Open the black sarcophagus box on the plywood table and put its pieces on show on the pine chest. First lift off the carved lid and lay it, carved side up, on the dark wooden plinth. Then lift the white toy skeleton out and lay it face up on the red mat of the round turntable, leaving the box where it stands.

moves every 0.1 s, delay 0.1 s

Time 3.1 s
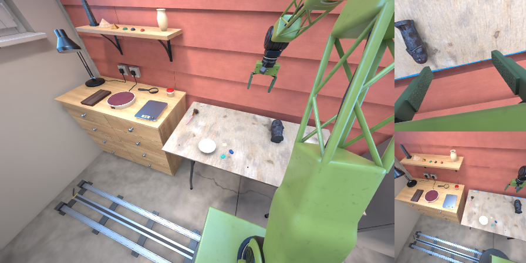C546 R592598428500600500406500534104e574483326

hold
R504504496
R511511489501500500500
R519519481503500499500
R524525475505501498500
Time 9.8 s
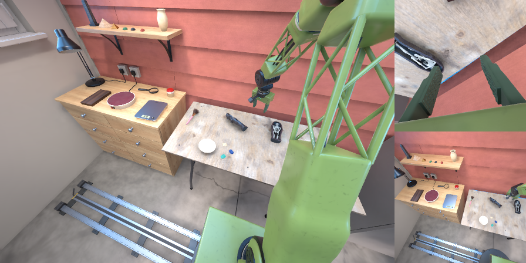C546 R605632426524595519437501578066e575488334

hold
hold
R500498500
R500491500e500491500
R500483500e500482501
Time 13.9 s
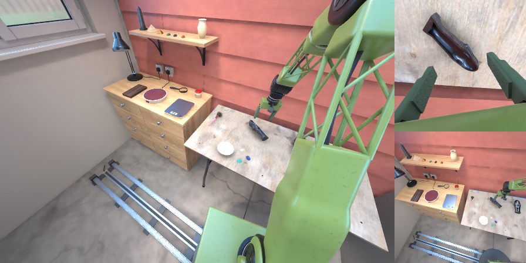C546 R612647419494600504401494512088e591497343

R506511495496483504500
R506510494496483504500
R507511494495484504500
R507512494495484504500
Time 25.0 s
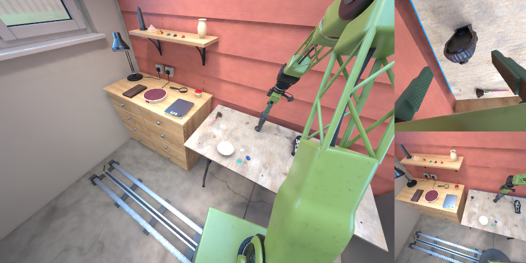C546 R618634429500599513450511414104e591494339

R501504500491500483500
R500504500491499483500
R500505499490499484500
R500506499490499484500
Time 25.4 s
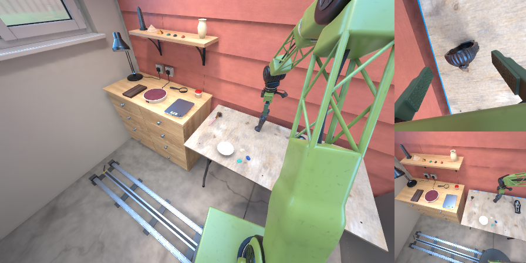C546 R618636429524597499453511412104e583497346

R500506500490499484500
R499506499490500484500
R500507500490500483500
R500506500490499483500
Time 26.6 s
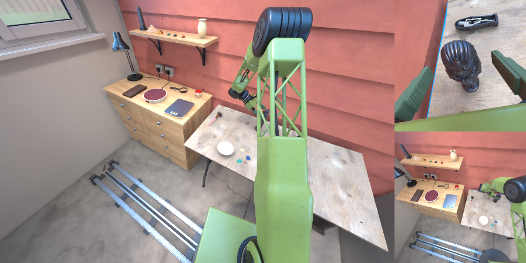C546 R618643429580550467461501408104e564523375

R500500499497500495500
R500500499
R501500500500500499500
R500501500
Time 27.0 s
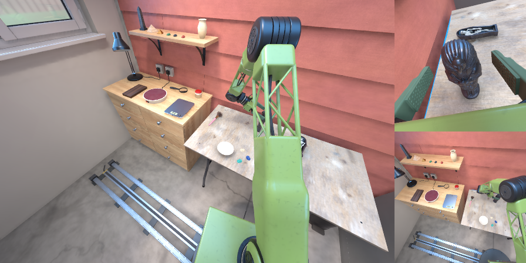C546 R618643429584541465461500408104e563527379

hold
hold
hold
R503507499499500499488
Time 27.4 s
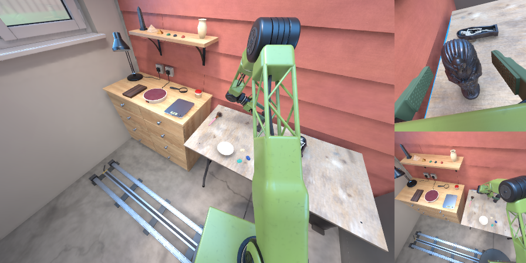C546 R618643429584540465461500408104e563527379

R506515498499500497500
R508521497498500495500
R508520496498499494500
R507519498498499496500
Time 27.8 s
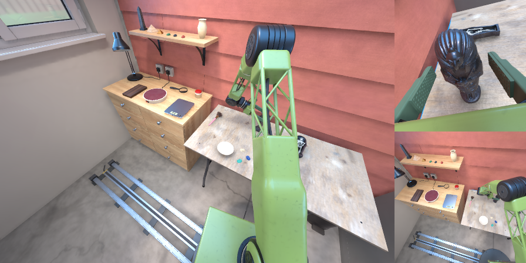C546 R621650427587535464462500408092e564532383

R504514498
R502507499
hold
hold
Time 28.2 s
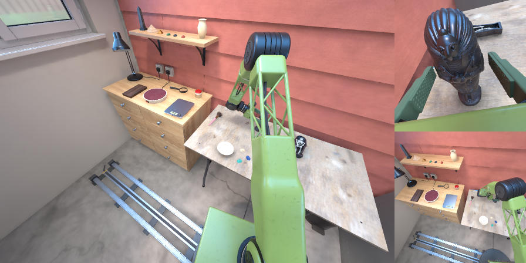C546 R622655427588532464462500407092e565538386

R500500500
R500500500500500500477
hold
hold
hold
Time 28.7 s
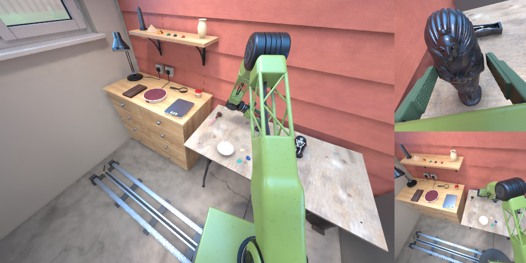C546 R622655427588532464462500407079e565538386

hold
hold
R500499500501500500491
R500496500
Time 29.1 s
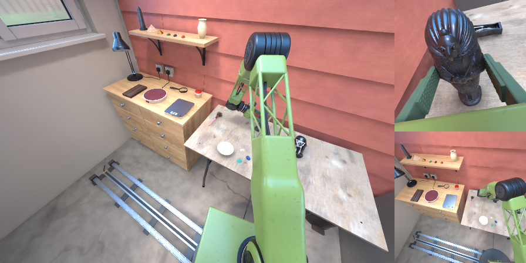C546 R622655427588532464462500407074e565538386

R500491500
R499486500503503501500
R499484500506505503500
R498489500509507504500
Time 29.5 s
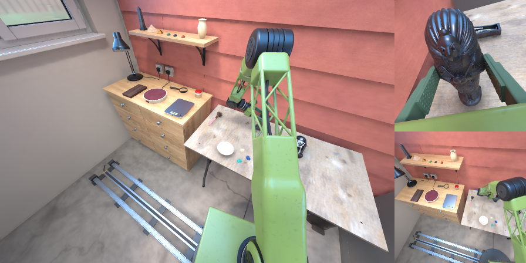C546 R622650427586535463460503409074e565535384

R497495501512509505500
R497498501513510506500
R497498501514511506500
R496498501514510506500
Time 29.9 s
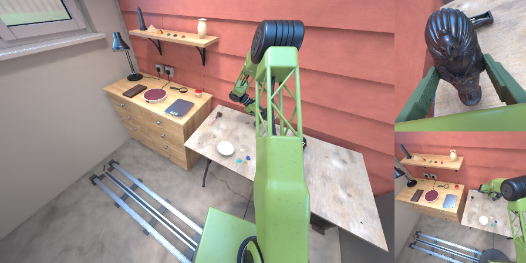C546 R621648427577549459447515417074e567529380

R495499502513510507500
R495498502513510507500
R496498502513510506500
R495497502514510506500
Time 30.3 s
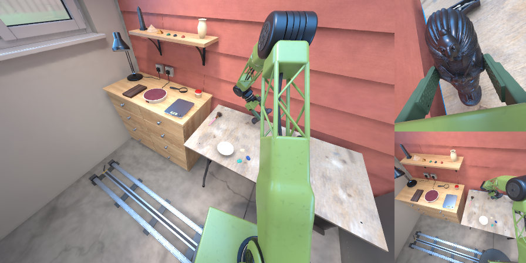C546 R619648428565564460433524430074e570523375

R495498503514510506500
R495497502513510506500
R494497502513510506500
R495498503513510506500
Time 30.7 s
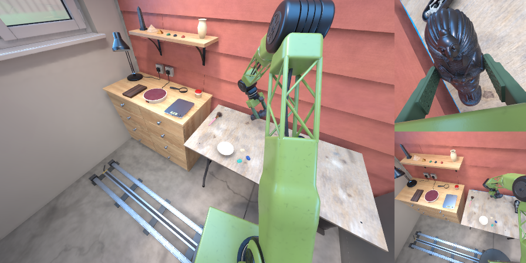C546 R617647429553577465421531447074e573518370

R495498503514510507500
R495497503514510507500
R494496502513510506500
R494497503513510506500
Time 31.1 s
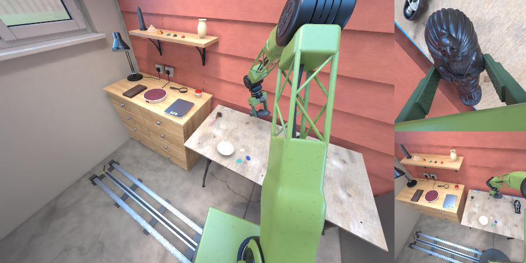C546 R614646430541588475411531467074e576512364

R495497503514510506500
R495497503514510506500
R495497503513510507500
R495498503513510507500
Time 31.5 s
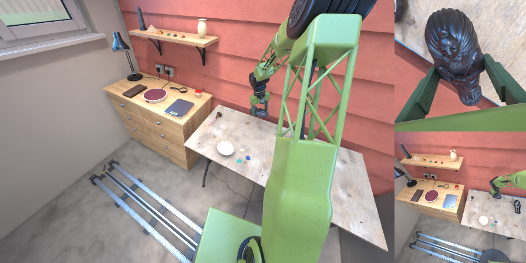C546 R612645432529595488405528487074e579506357

R496497503514510506500
R495496502514510506500
R496497502513510506500
R496497503513510506500
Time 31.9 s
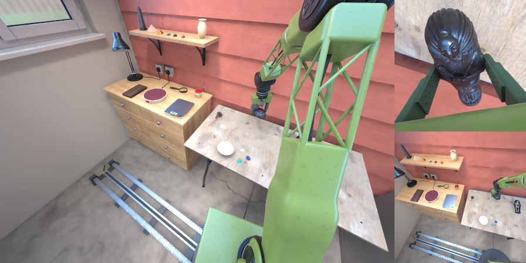C546 R610644433519598504402519507074e581501351

R496497503514510506500
R497498502513509506500
R498498502512509506500
R498498502511507505500
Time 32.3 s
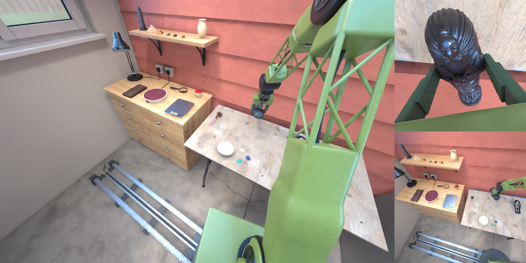C546 R609643434512597521403507524074e583497346

R499499501508505503500
R500499500504503502500
hold
hold
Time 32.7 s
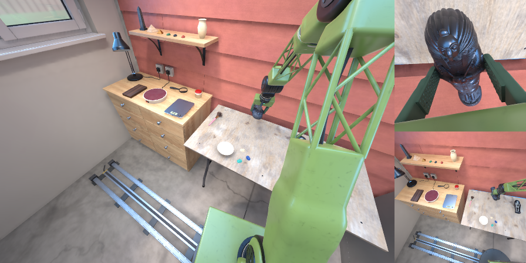C546 R608643434510595530405500531074e584495343

hold
hold
R500499500501500500500 B501504502
B502511506
B504519511
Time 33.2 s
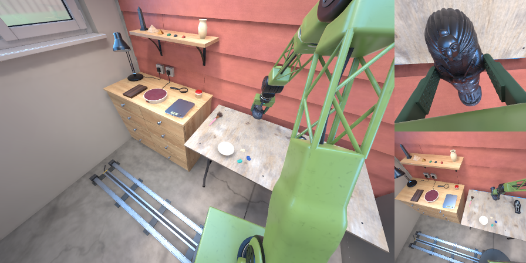C546 R608643434509595530405500531074e585495343

B506527516
B508534519
B510541523
B512547527
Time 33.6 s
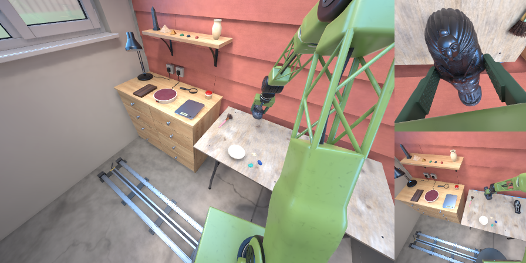C546 R608643434510595530405500531074e587495341

B515552530
B518557532
B520560534
B522563536
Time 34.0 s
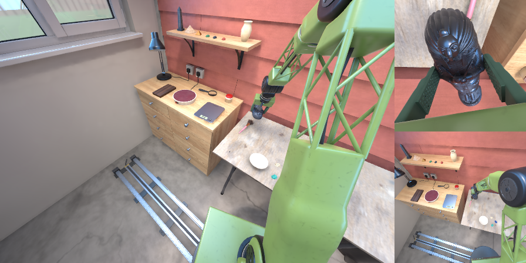C546 R608643434510595530405500531074e588495340

B525564537
B527564538
B529563538
B531562538
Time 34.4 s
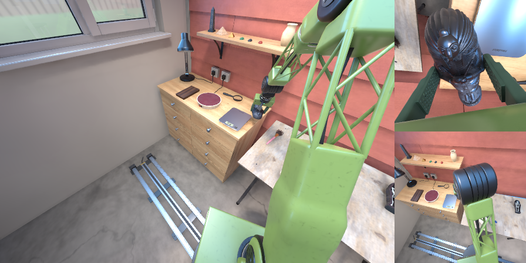C546 R608643434510595530405500531074e588495340

B531560537
B531556535
B531551533
B530546530
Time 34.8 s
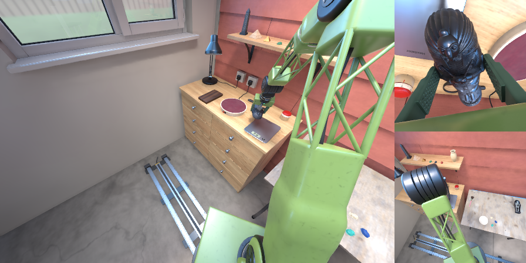C546 R608643434510595530405500531074e587495340

B528541527
B525536524
B522530520
B518523516
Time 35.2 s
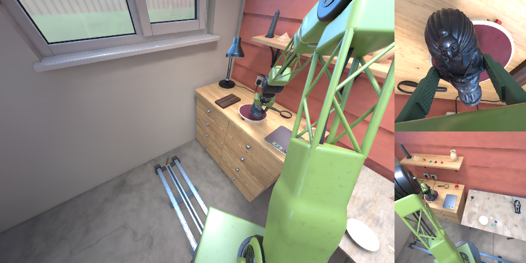C546 R608643434510595530405500531074e586495341

B514517512
B509511508
hold
hold
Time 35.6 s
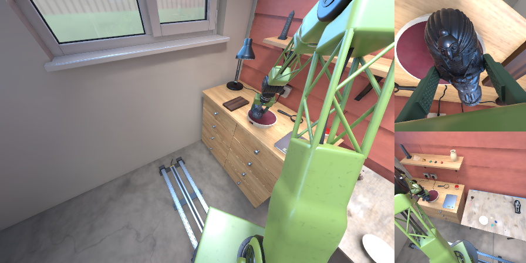C546 R608643434510595530405500531074e584495342

hold
hold
hold
R495500508500502500500
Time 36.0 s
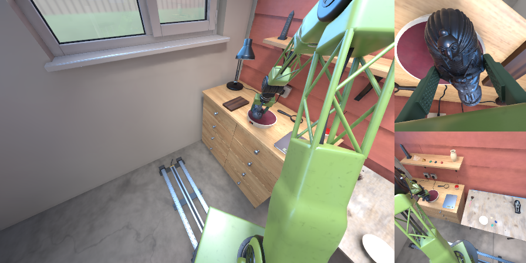C546 R608643434510595530405500531074e584495343

R488501518500504500500
R482502528500508500500
R479502534501511500500
R476503537501513500500
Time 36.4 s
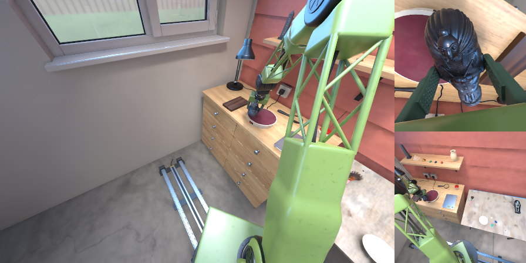C546 R603644443512595529408500540074e581498347

R475503538500515500500
R476503538500516499500
R477503537501516499500
R477502536501516500500
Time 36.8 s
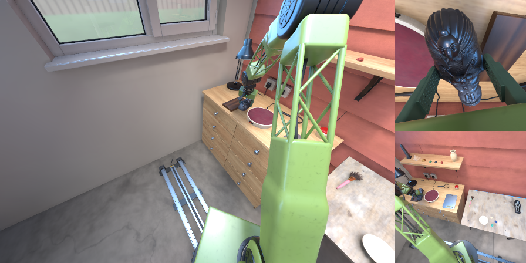C546 R592646460519595525420500560074e572506358

R477503536501516500500
R478504536501515500500
R480506534501512500500
R488512529501509500500
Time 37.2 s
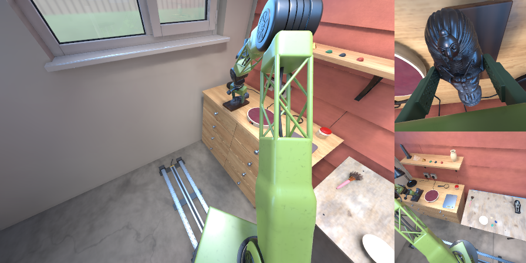C546 R582647476524595520436500577074e564516369

R496518522500507500500
R504520515500504500500
R508518509501502499500
R508513505
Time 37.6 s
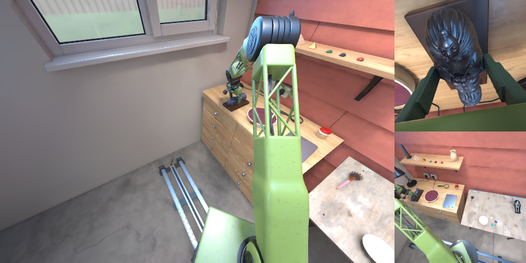C546 R581655484526595518443500582074e562527378

R505510503500500500500
hold
R501501500
hold
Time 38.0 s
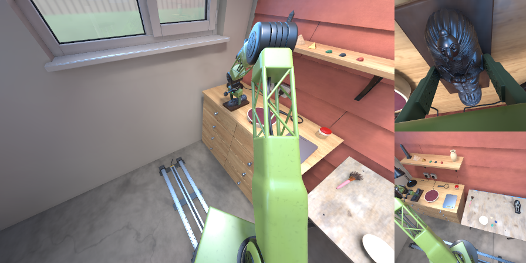C546 R583659486526595518443500582074e564530381

hold
R499500500500500500514
hold
hold
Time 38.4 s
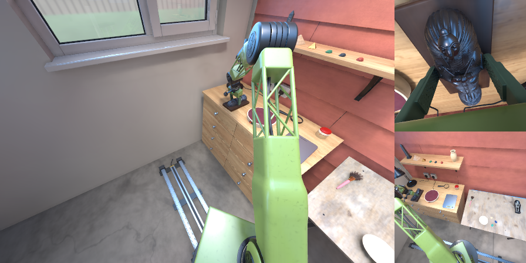C546 R583659486526595518443500582081e564530381

hold
R500499499
R497492497
R493483495
R491474490
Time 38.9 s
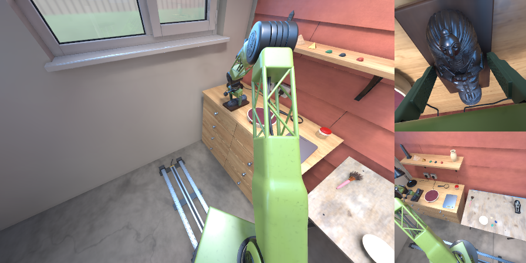C546 R583658485526595518443500582088e563529380

R493471486499499500500
R500474480499498501500
R509481474498498502500
R520487467498497503500
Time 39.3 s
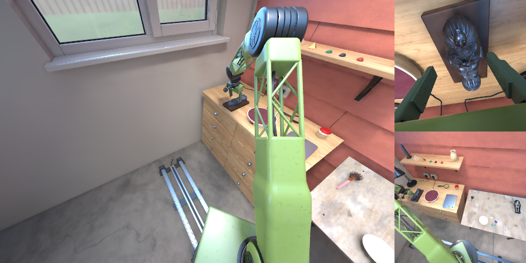C546 R580646479525595518442500581088e562520373

R527493462497495503500
R530495459496494504500
R530496459496494504500
R531496459496494504500
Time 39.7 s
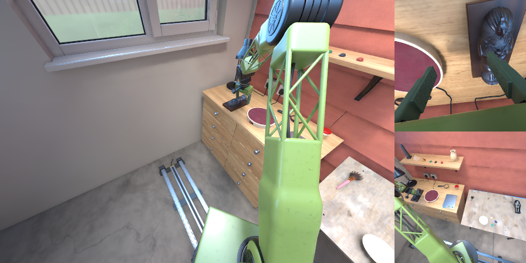C546 R591642463520597516436500577088e570510363

R531495459496494504500
R531496459496494504500
R530495459497495504500
R529496462497496503500
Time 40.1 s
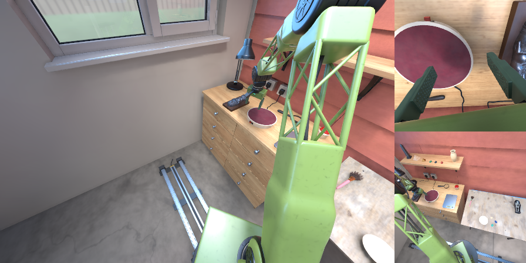C546 R604640445513598512429500571088e580502352

R527495466497496502500
R520497473498497502500
R514498480
R508499490499500500500
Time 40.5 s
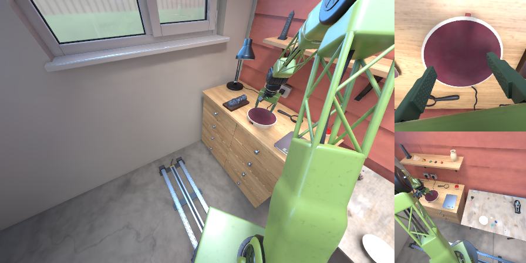C546 R615639430508599510425499566088e587496343

hold
hold
hold
B499499499
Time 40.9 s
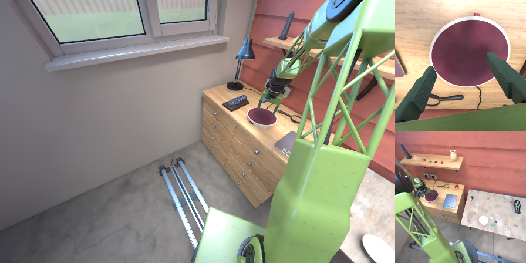C546 R618638428508599509425500566088e589495342

B497496497
B493491493
B488485488
B482479483
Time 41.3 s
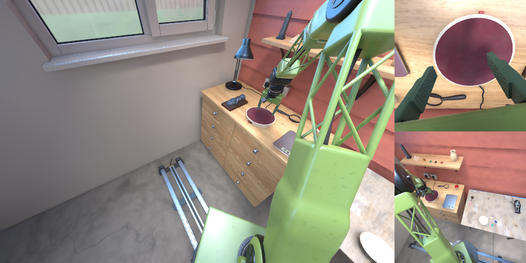C546 R618639428508599509425500566088e589495342

B477473478
B474466474
B471460469
B468455466
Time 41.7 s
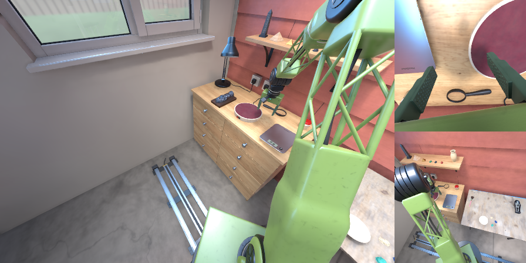C546 R618638428508599509425500566088e589495342

B466451463
B466447461
B466443459
B466440458
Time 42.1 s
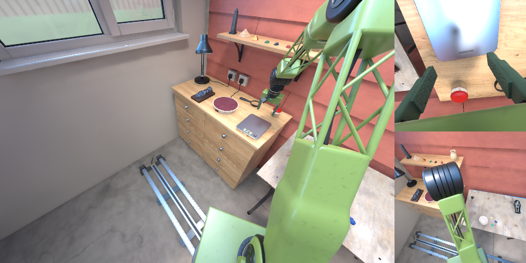C546 R618638428508599509425500566088e589495342

B468437457
B470436457
B472437458
B475439460
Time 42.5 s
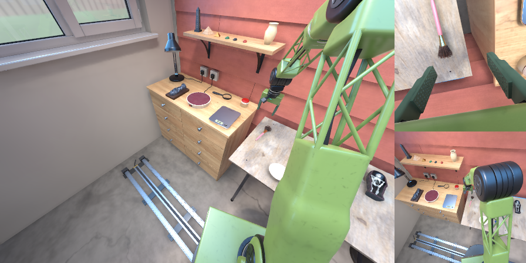C546 R618639428508599509425500566088e589496342

B479441461
B482444463
B485449467
B488454471
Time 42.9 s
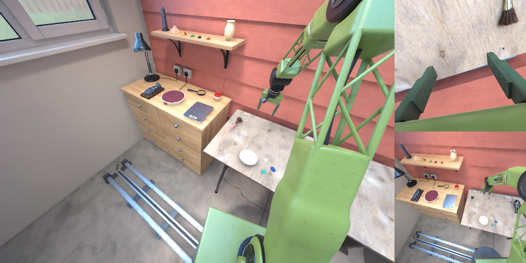C546 R618639428508599509425500566088e588496342

B490460474
B493467478
B495474483
B496482489
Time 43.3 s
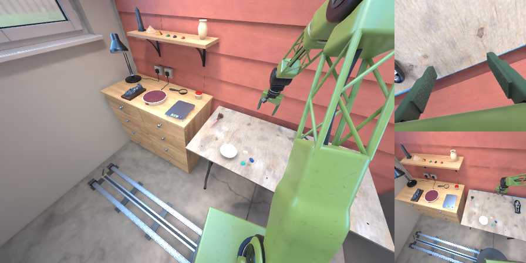C546 R618638428508599509425500566088e589495342

B498489494
hold
hold
hold
